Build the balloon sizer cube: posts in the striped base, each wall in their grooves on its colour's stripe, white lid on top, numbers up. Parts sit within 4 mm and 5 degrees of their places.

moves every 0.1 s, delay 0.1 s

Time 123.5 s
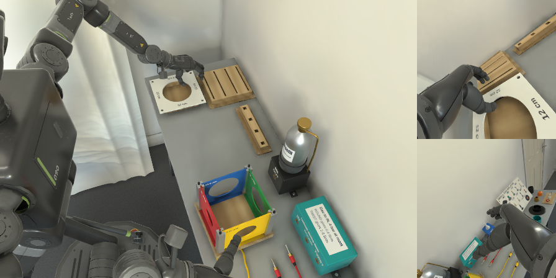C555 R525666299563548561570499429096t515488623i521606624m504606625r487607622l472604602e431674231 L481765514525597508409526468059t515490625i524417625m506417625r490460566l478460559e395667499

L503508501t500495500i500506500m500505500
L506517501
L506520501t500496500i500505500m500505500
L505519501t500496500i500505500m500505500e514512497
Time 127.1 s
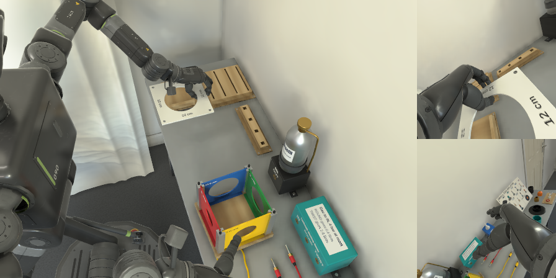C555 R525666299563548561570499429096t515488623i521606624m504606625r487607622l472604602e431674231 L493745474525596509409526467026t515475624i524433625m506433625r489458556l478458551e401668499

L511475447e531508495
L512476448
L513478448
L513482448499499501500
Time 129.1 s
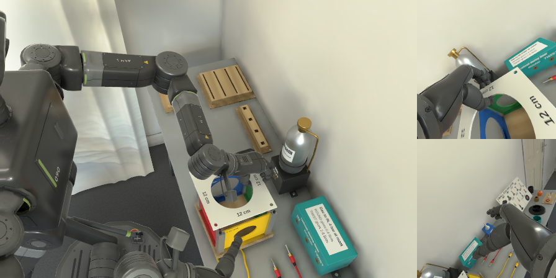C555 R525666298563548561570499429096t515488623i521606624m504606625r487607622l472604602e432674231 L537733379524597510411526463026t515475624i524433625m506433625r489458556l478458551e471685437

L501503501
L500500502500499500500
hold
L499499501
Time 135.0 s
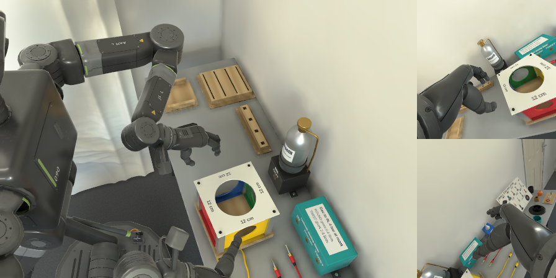C555 R525666298563548561570499429096t515488623i521606624m504606625r487607622l472604602e432674231 L497715388525596510412527461058t515490624i524417625m506417626r490460566l478461559e469671452

done
